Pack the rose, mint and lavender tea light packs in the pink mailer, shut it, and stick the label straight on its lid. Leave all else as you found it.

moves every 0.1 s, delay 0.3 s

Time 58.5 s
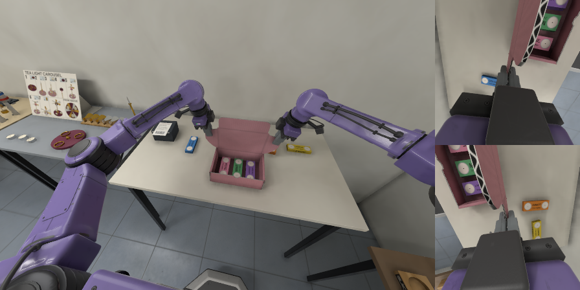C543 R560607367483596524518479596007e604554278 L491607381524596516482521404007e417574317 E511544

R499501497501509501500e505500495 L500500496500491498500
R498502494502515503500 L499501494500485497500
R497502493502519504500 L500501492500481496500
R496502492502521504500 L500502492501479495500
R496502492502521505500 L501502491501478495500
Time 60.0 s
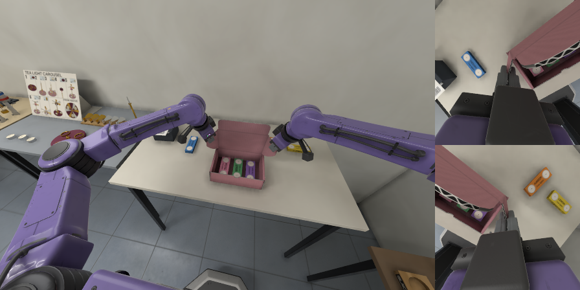C543 R556609360493590543582480554007e609546270 L492609373522590538556520420007e407572313 E511544

R492504495504521506500 L505504493502479493500e502499501
R492504495505521506500 L506504493502479492500e502498501
R492505496506520506500 L506505493503480492500e504500502
R492505496506520507500 L506505493503480491500
R492505496506520507500 L506505493504480491500
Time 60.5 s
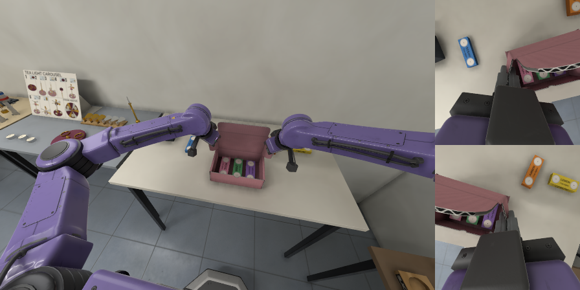C543 R553610358501586551597486522007e606540269 L494610369518586548582514444007e406572312 E511544

R492506496507520507500e488492504 L506506493504481491500
R493507495510518507500 L505507492507483490500
R493510493513515506500 L504510491510485490500
R495513491516509502500 L502513490515490492500
R497516489519504499500e494498505 L499516489518495494500e493517497
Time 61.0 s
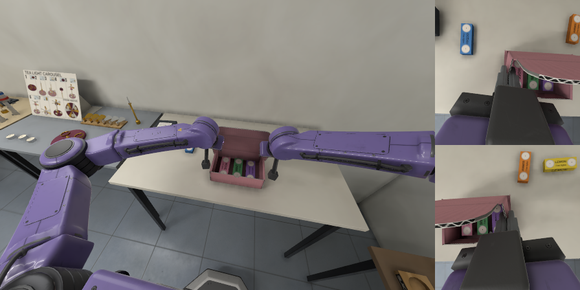C543 R549612356510580560599496489007e600535270 L496612366513580559596504473007e408572313 E511544

R498518489520500496500e496509511 L498518490520500496500
R498518490520498495500 L497518490521502497500
R498516492517498496500 L498516493518503498500
R499512494514499497500 L498513494514502498500
R499507496508500499500 L499508496508501499500
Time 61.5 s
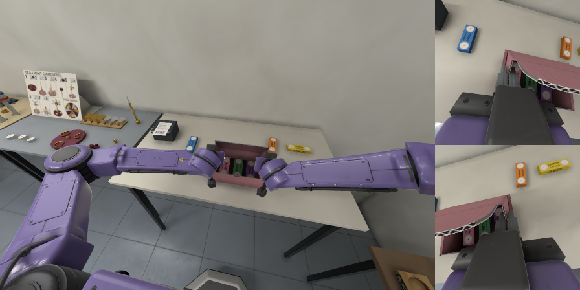C543 R548618352516559579598501479007e596535273 L497618361514560579599498484007e406577312 E511544

hold
hold
hold
R500499500500500500540
R500499498500500500540
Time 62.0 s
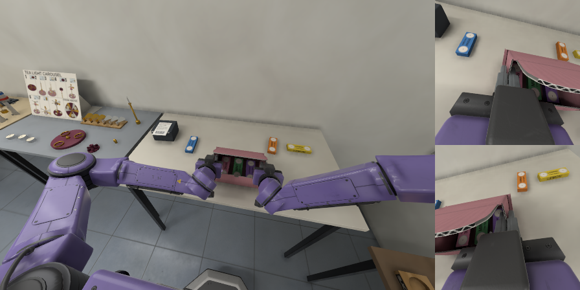C543 R547623349517545587598501481007e594541278 L496623359517546587598499482007e404583311 E511544

R501497491498499501540
R502496483496497502540
R508494477492495503540
R514494475488493504537
R521495483484491504500
R526497492482490504500
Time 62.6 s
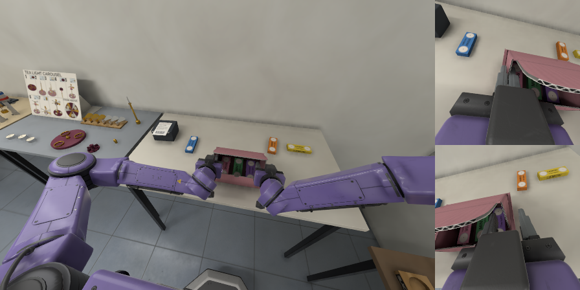C543 R547622346515547587598501482057e597539275 L496623359517546587598500481007e404583311 E511544

R529498499482490504500
R530498501481490505500
R528497503482490505500 L500500501
R524493507484489505500e491480483
R518488515488487505500e505501492
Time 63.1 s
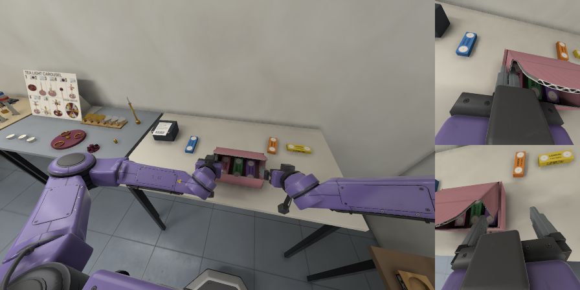C543 R557620340501567574600504495094e609533257 L496623359517546587598500481007e404583311 E511544

R511484523490485506500e522525500
R505481529491482507500e526538509
R500480532492481507500e519539517
R492480532495481509500e510535523
R484484530498482511500e504531526
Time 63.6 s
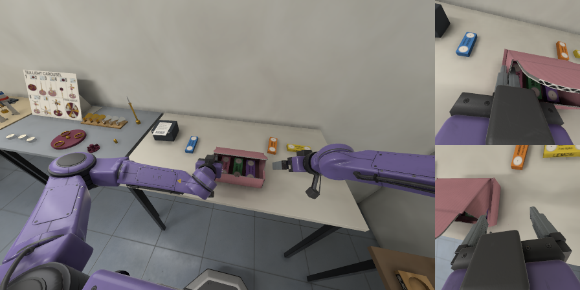C543 R567616345483581556599513511094e612531250 L496623359517546587598500481007e405582311 E511544

R474491525500484514500
R466498520503486516500
R459503516504488517500
R457506513505489518500
R455507512505490518500
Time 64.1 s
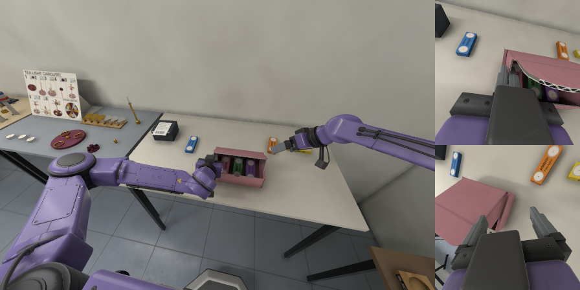C543 R563608359457580541588529537094e617547260 L496623359517546587598500482007e404582311 E511544

R455508511506490518500
R457509508505491517500
R460512504505492515500
R471513499503495510500
R482512495
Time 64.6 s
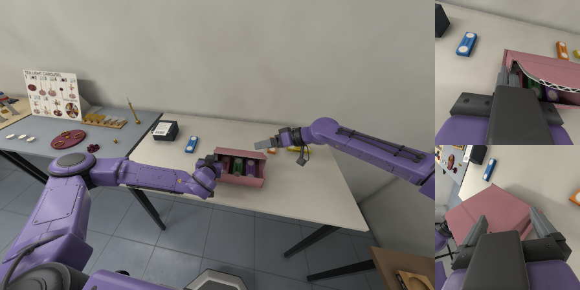C543 R544610365430562535570547554094e614560270 L496623359517546587598500482007e404582311 E511544

R493507495
hold
R499502498500499500500
hold
hold
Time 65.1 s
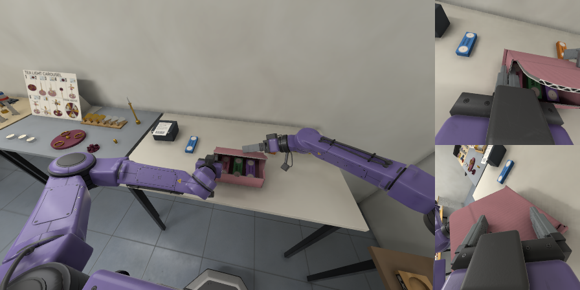C543 R532615365420550532558554561094e613570274 L496623359517546587598500481007e404582311 E511544

L500500500500500500516
L499499498499500500500
L497498493495500499500
L495496487491500499500
L492493479486501498500
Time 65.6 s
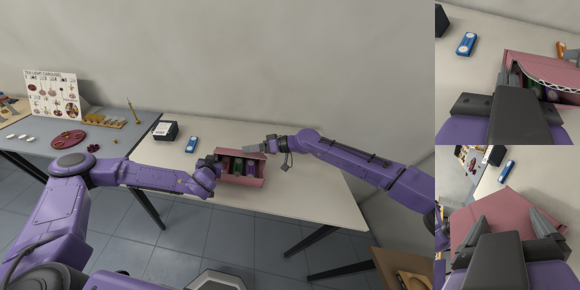C543 R532615365419550532558554561094e613570274 L496623359517546587598500481011e404583311 E511544

L489492474481502498500
L487491476478502498500
L486491480477501498500e482487488
L487491484477501498500
L487492485477502498500
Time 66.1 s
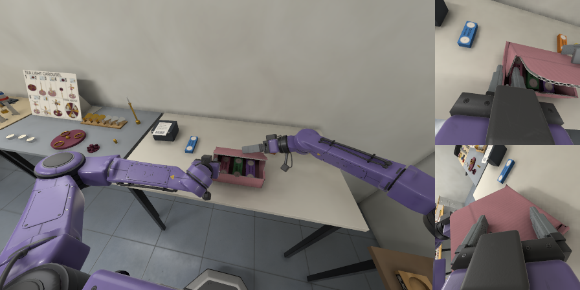C543 R532615365419550532557554561094e613570274 L493621353519558579598495481023e399579308 E511544

L489491485477502498500
L492489484477502498500
L497487483477501498500
L502485482477502498500
L506483481477502498500e509491506
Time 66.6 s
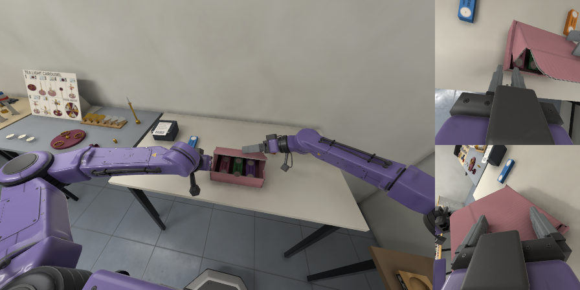C543 R532615365419550532558554561094e613570274 L487617345523582553597485482023e392573302 E511544

L509482481477502498500e511491508
L512482481477502498500e516491511
L515483482477501498500e517492512
L519484484477502498500
L524485487477502498500
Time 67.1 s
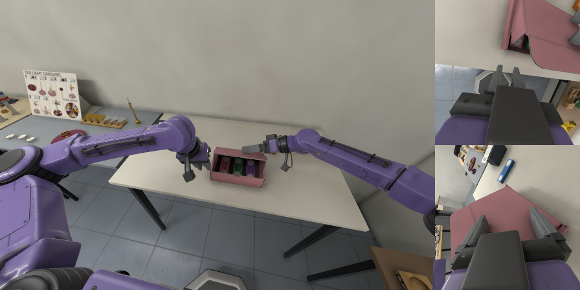C543 R532615365419550532558554561094e613570274 L488610336526594520596476486023e393568303 E511544

L530487491477502498500
L536488495477501498500e538496520
L541490498478501498500e545500521
L545491500478502498500e550502520
L546491501478502498500e553503517
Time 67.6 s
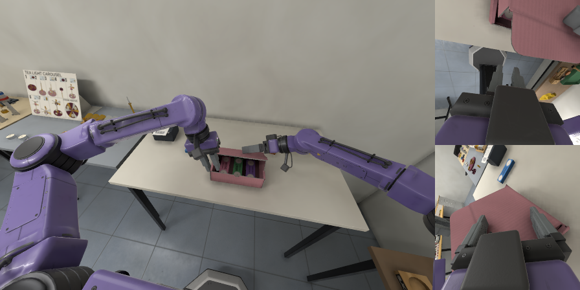C543 R532616365419550532558554561094e613570274 L497603330529594485595469493023e404564310 E511544

L545491502478501498500e553504513
L538493502481501498500
L530494502486501498500
L517496501492500498500
L507498500
